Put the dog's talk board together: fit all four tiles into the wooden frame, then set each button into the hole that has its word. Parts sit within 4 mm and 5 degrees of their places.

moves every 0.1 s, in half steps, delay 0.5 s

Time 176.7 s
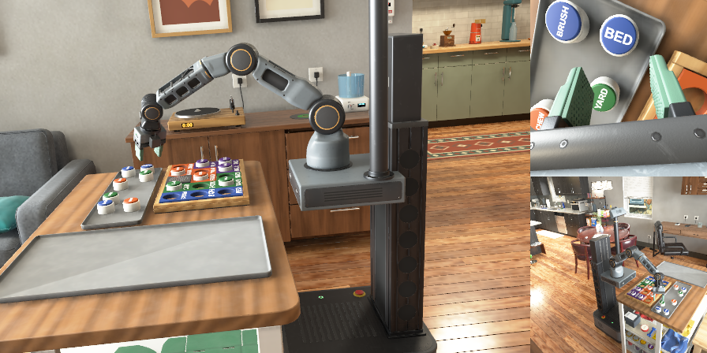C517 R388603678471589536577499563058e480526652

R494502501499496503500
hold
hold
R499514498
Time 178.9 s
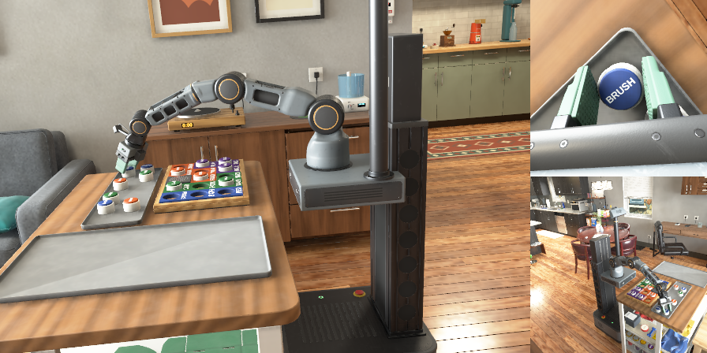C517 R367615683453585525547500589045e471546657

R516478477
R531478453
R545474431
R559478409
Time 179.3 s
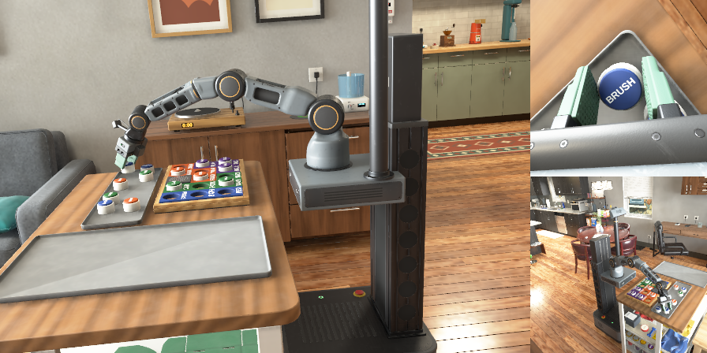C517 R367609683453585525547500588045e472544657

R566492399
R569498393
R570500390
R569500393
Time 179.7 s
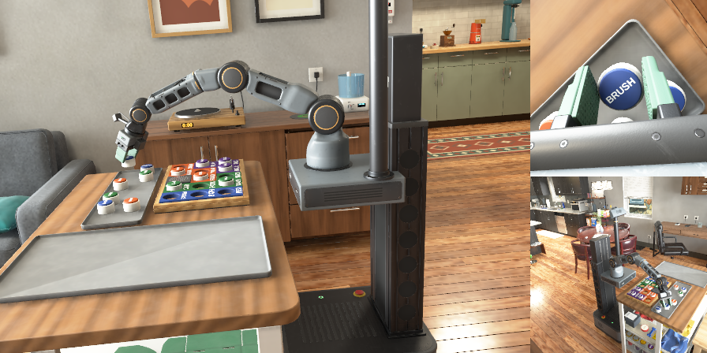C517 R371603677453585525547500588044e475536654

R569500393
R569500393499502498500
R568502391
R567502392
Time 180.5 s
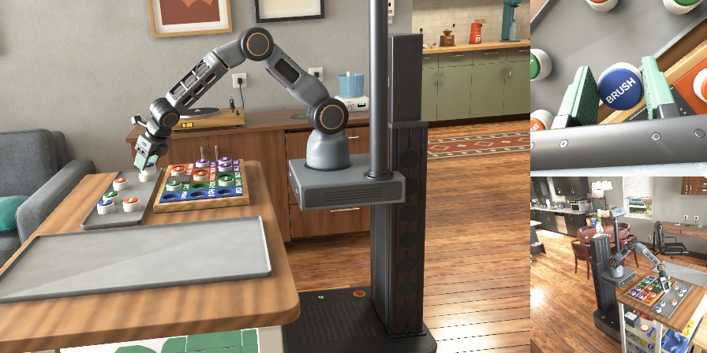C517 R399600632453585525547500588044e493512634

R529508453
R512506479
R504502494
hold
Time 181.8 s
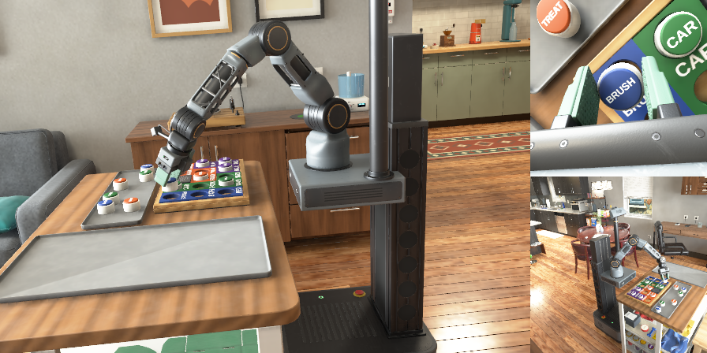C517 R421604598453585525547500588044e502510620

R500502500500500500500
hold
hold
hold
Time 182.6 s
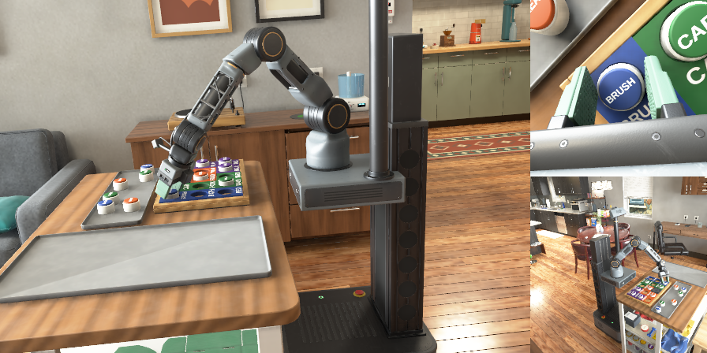C517 R421612598454585524547500588053e499513618

R485464505
R467478509500498500503
R434482515500496500500
R408480521500494500500
R393488526500492500500
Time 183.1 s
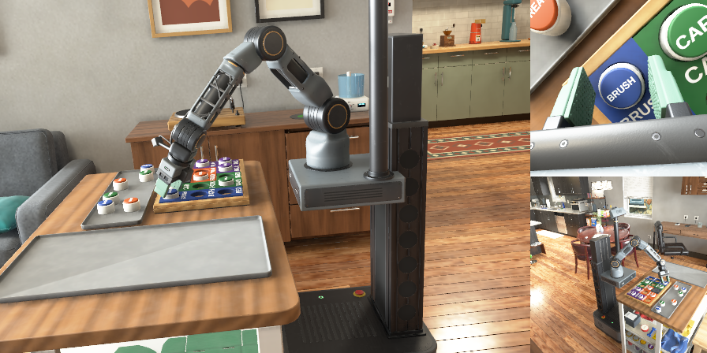C517 R420609598453585524547500588055e500513618

R390496525500492500500
R395504525500494500500
R403508523501494502500
R414514520501494502500
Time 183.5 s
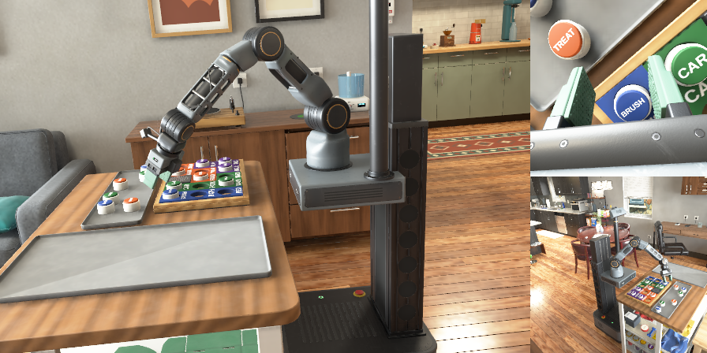C517 R410604600453585524545500589055e498513620

R428518516501494502500
R450516510
R470510507
R488504503
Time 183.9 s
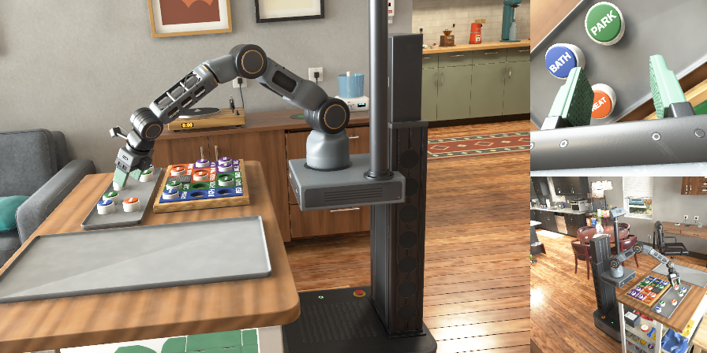C517 R387603606452585521540500591058e486524622

hold
R500500500
hold
R499502498
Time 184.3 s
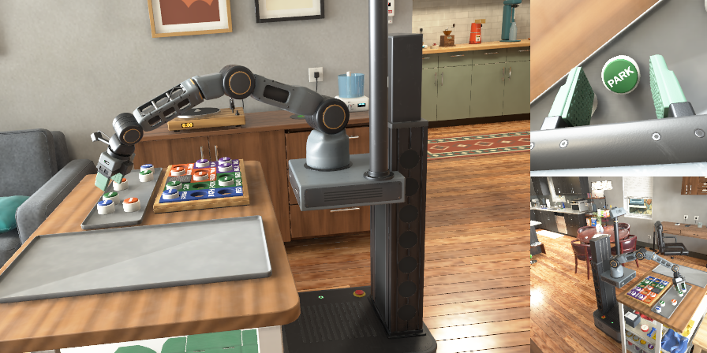C517 R374606609451585520538499593058e476538623

R499514498498498501500
R497526499
R498530501
R500526500
R502520499
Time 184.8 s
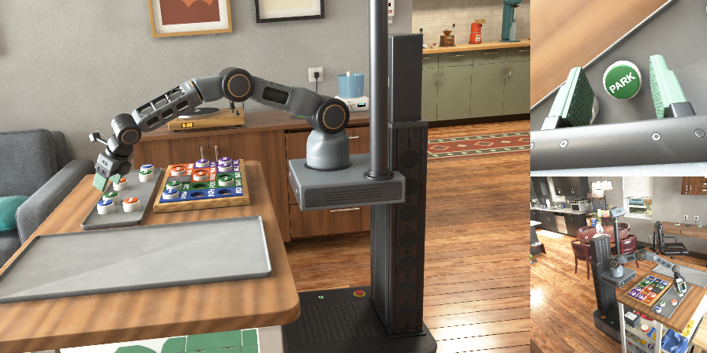C517 R373607610451585520538500593058e476540623

R500514500500500500480
R500508500
R500504500
R500502500
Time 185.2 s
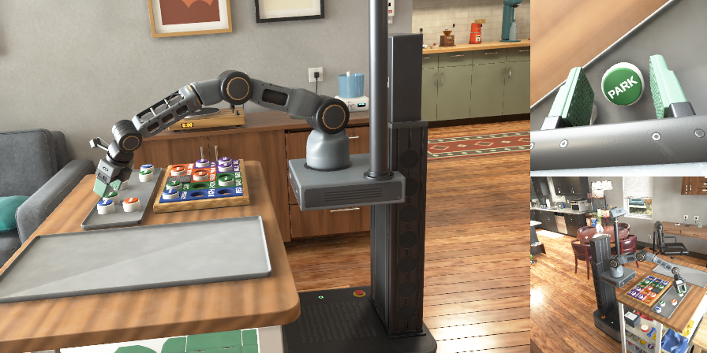C517 R373612609450585519537500593058e475542623

hold
hold
hold
hold
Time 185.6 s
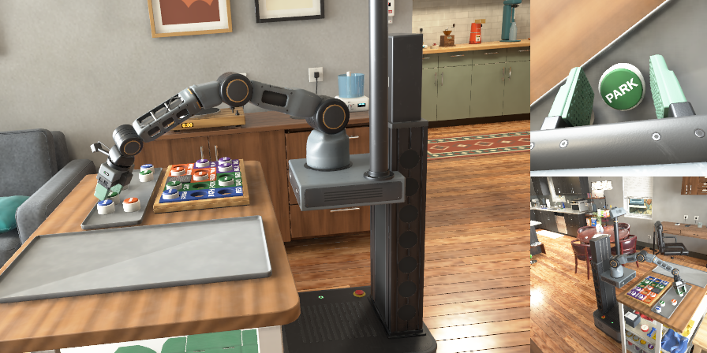C517 R373614609450585519537500593054e474544623

R500486500500500500490
R500470500
R500458500
R503456501
R508466503
R519482502
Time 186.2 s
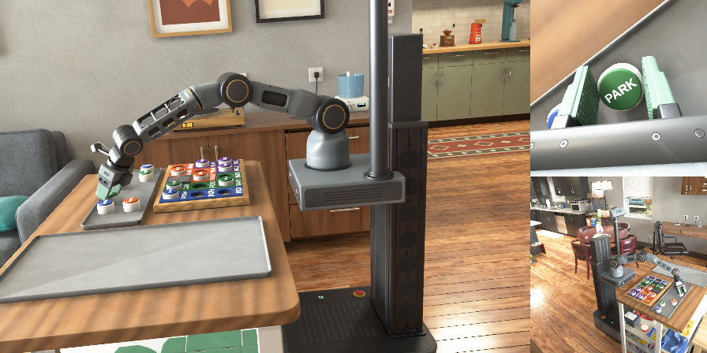C517 R373615609450585519537500593045e474544623

R536484505
R553478509
R567476511
R576484511
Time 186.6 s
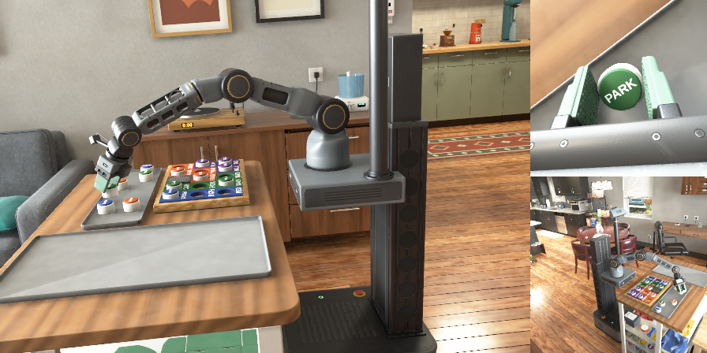C517 R373607609450585519537500593045e476540623

R583492512
R588498514501502497500
R595500515
R602500515
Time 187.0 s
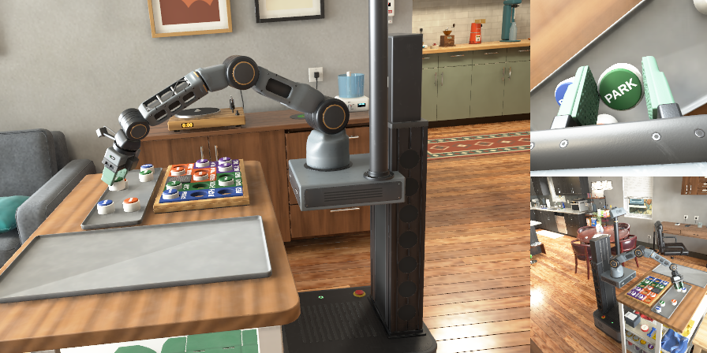C517 R380602610450584519537500593045e481530625

R609500516
R612502518500502500500
R612506518
R607510516
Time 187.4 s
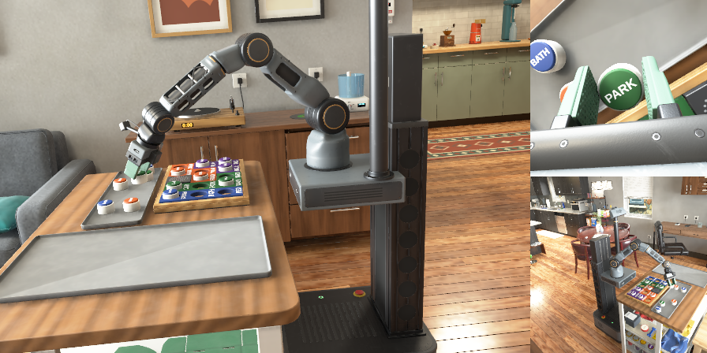C517 R398600613450585519537500593045e492515627

R579512514
R551510509
R524506504
hold
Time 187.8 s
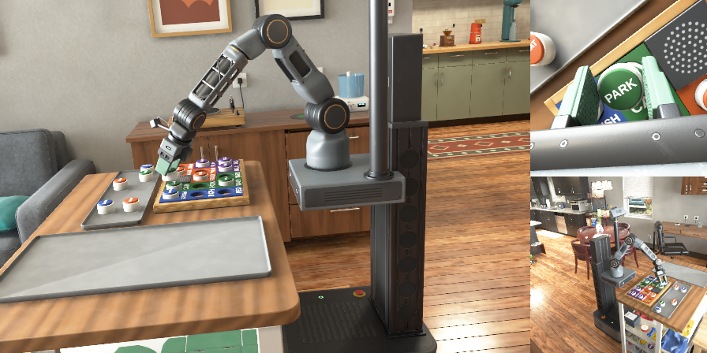C517 R421600616451585520537500593045e507504630

hold
hold
R500518500499500498500
R500536500
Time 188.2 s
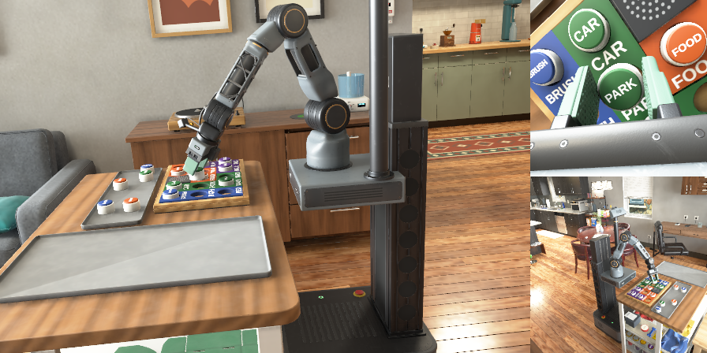C517 R438602619451585520538500593045e517499633

R497538499
R500532500
R500522500
R500514500498502501510
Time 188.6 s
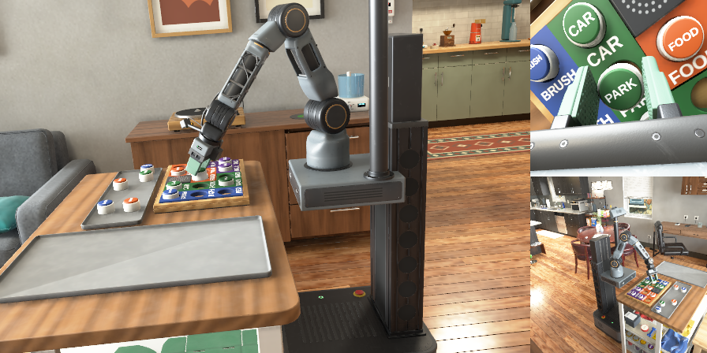C517 R439602619451585520538500593045e517498633

hold
R500502500500500500500
hold
hold
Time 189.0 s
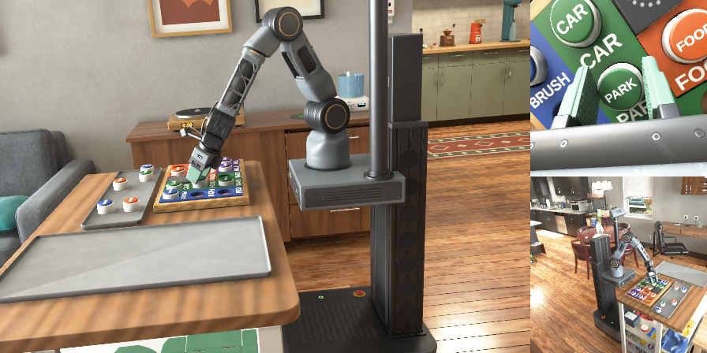C517 R439610619452585520538500593045e512501631

hold
R500478500
R499462503
R487466510500504500500
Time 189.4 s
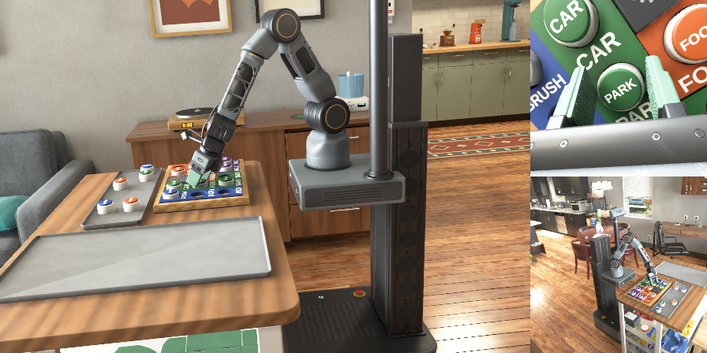C517 R439612619452585519539501592055e511502630

R471480522499508498503
R447486542497514495500
R424482560497522495500
R411486570497526493500
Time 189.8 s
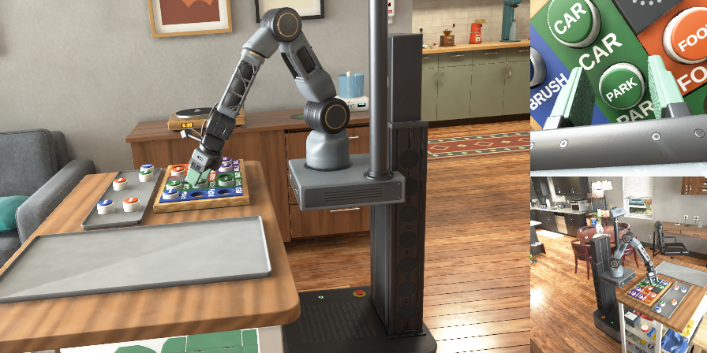C517 R439609619452585519538501592055e512501631

R407494576497528493500
R410500582497528493500
R412502585495530494500
R418502589496530495500
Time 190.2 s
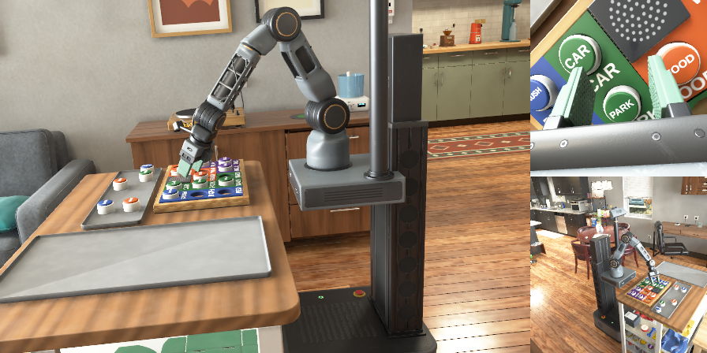C517 R431604626455587522546501589055e512501633

R422500594496532495500
R433500593495532494500
R441502596493534494500
R451504593494532496500
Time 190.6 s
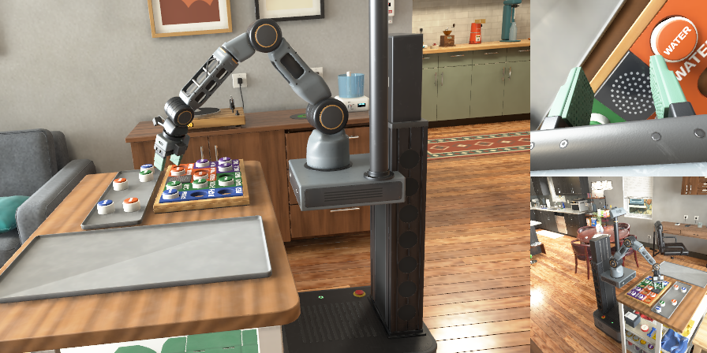C517 R411603643466590528563500577058e499508638

R458506590494530496500
R466512584494528496500
R473520574495524498500
R481518553497518499500
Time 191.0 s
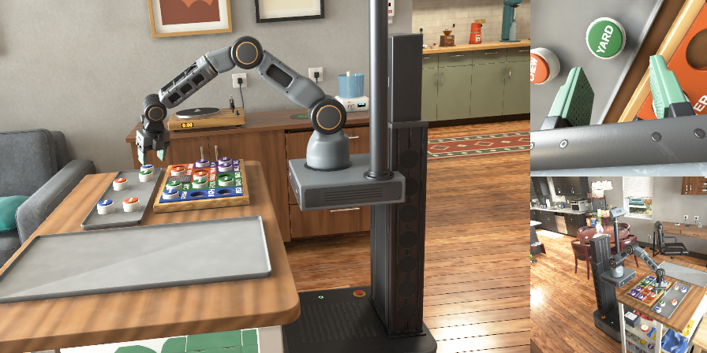C517 R396603663477592530580500560058e485519645

R490512531498512501500
R495506513
hold
R500500500
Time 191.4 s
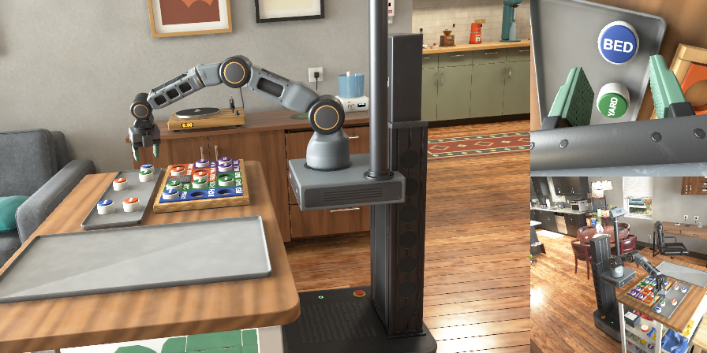C517 R387605682487595529591500541058e476534654

hold
R500500500
R497512499
R497524499
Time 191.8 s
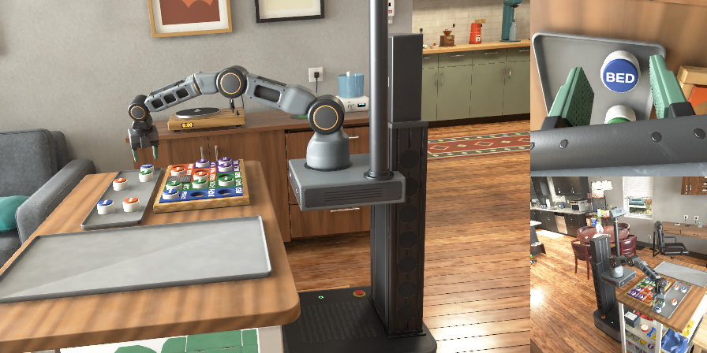C517 R385608688489595529594500534058e472542658

R497530499
R500528500
R500520500
R500514500500500500480
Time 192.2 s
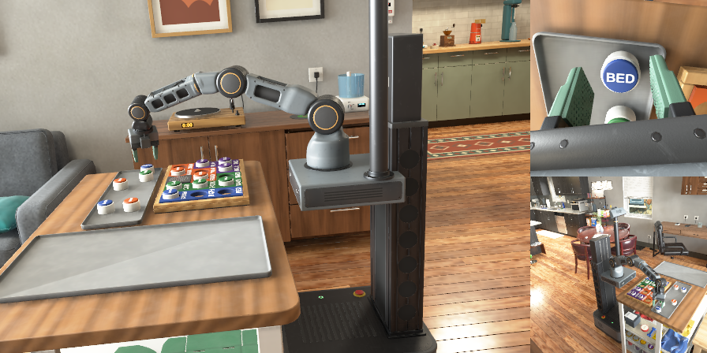C517 R385608688489595529594500535058e472542658

R500508500
R500504500
R500502500
hold
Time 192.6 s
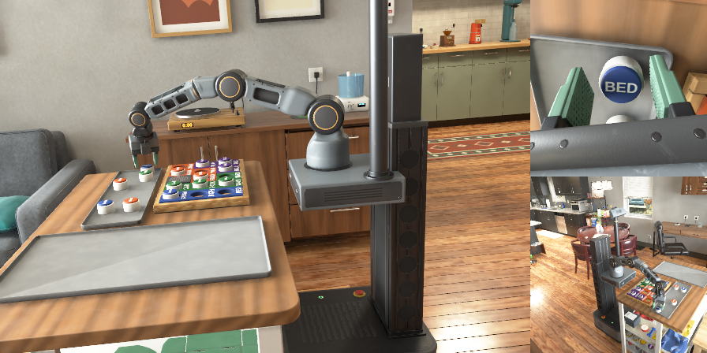C517 R385614688489595529594500535058e471545658

hold
hold
hold
R500486500500500500490
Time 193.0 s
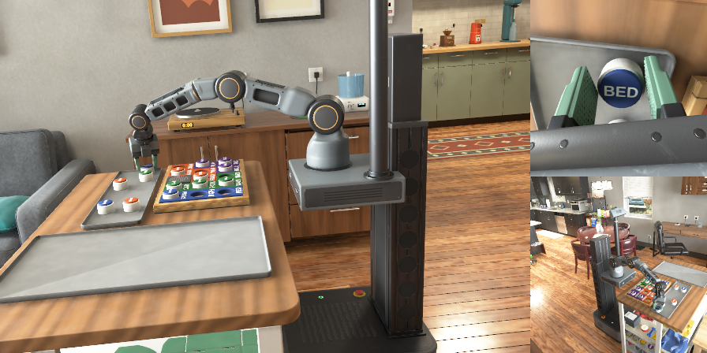C517 R385615688489595529594500535046e471546658

R500470500
R500458500
R501456497500498500500
R502462486500492500500
R505472464500484500500
R511474429500470500500
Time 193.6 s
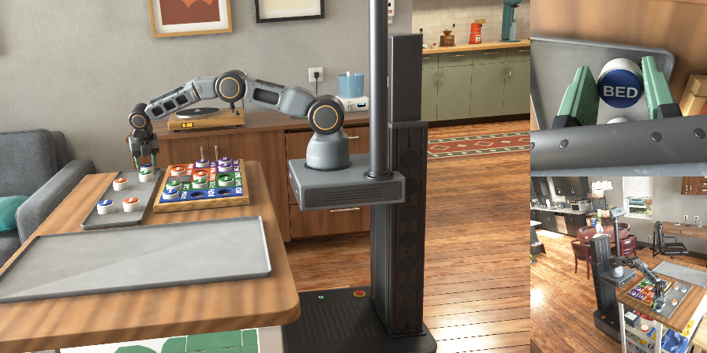C517 R385614688489595529594500535045e471545658

R518472397499456498500
R528480381499448498500
R539494376500444500500
R554500378500444500500
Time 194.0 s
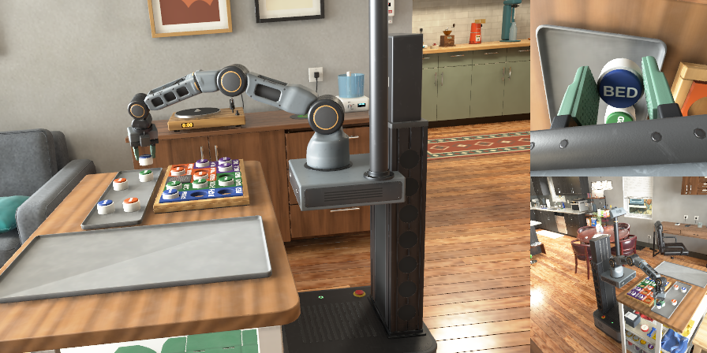C517 R385605686488595529592500538045e473541657

R565500379499444498500
R577500389499446498500
R587500398497450499500
R596500407497454499500
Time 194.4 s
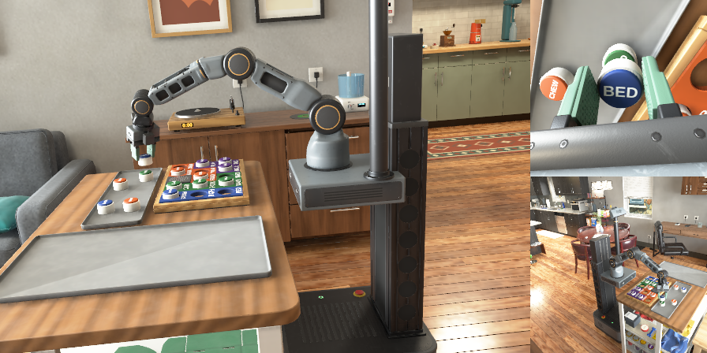C517 R390601663479595523574500567045e479527649

R601500413499454498500
R607500417499456498500
R610500424499460498500
R612502428499460498500
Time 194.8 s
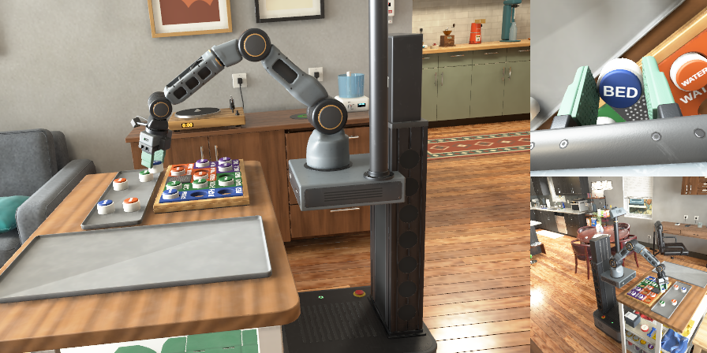C517 R405601638472595513541499591045e491514640

R616502431499460498500
R613506434499464498500
R603510441499468498500
R577512457499476498500
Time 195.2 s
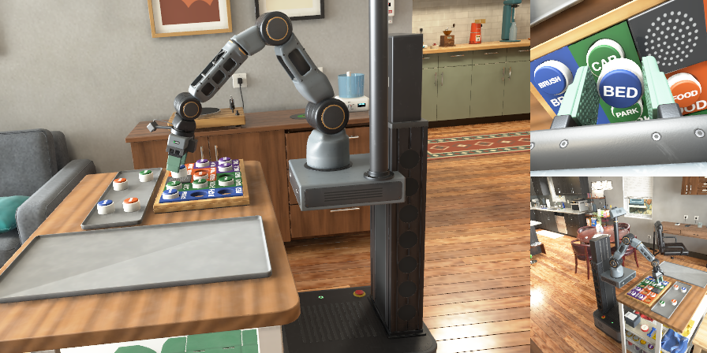C517 R427601619469595503509500600045e506503635

R549508473499484498500
R523504487499492498500
hold
hold
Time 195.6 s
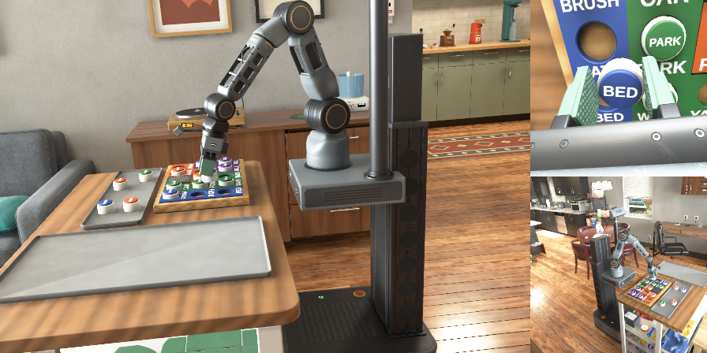C517 R451602604469595494481500598045e521497634

hold
hold
R499518498
R499536498499500503500
